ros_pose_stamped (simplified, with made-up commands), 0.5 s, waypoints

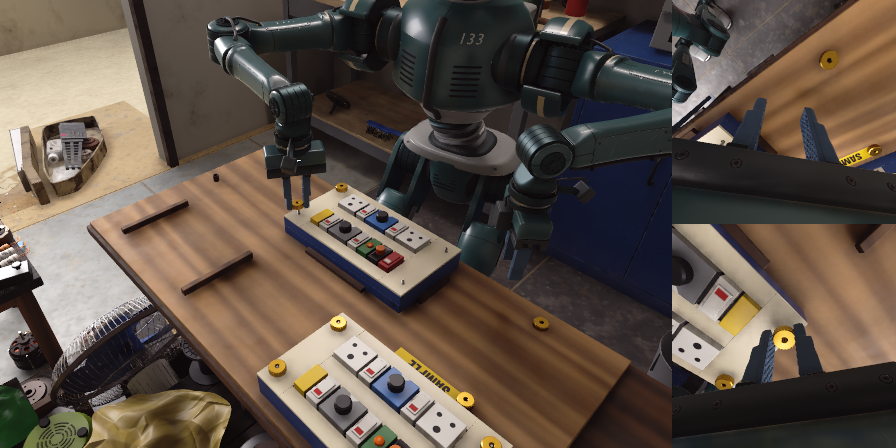R 438 -124 86, 1 1 -100, 73 -68 0, 23. L 389 293 103, 0 0 -100, 86 51 0, 39. Base. Camera 1070 424 672, -64 -46 -61, -58 81 0
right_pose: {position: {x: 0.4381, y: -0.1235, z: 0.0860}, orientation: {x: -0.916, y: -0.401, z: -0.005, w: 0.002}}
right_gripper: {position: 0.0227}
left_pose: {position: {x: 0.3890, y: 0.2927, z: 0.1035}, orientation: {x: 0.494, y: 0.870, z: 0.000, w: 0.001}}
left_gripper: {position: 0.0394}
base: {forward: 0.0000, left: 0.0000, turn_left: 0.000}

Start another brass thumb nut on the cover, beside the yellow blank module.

right_pose: {position: {x: 0.4383, y: -0.1242, z: 0.0861}, orientation: {x: -0.917, y: -0.400, z: -0.004, w: 0.002}}
right_gripper: {position: 0.0000}
left_pose: {position: {x: 0.4024, y: 0.3629, z: 0.0767}, orientation: {x: 0.232, y: 0.973, z: 0.005, w: -0.001}}
